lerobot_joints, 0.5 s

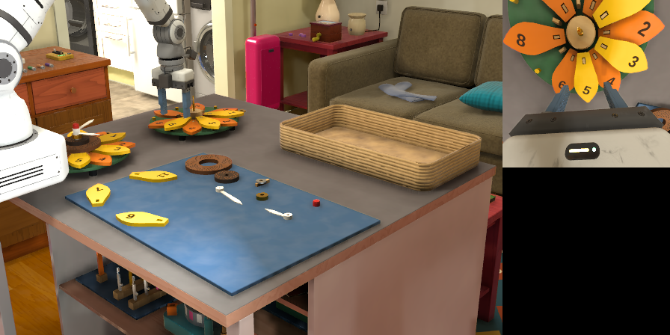R joints -7 44 99 0 36 -7, 613 69 75, 1 0 -100, 25 -97 0, 66. Torso joints 546. Base. Camera -588 -1378 625, 67 65 -36, 69 -73 -2
{"j1.pos": -7.2, "j2.pos": 44.4, "j3.pos": 99.5, "j4.pos": -0.3, "j5.pos": 35.8, "j6.pos": -7.2, "grip.pos": 60, "t1.pos": 546.0, "forward.pos": 0.0, "left.pos": 0.0, "turn_left.pos": 0.0}

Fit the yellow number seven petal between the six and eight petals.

{"j1.pos": -7.2, "j2.pos": 38.4, "j3.pos": 99.0, "j4.pos": -0.3, "j5.pos": 42.4, "j6.pos": -7.2, "grip.pos": 60, "t1.pos": 545.9, "forward.pos": 0.0, "left.pos": 0.0, "turn_left.pos": 0.0}
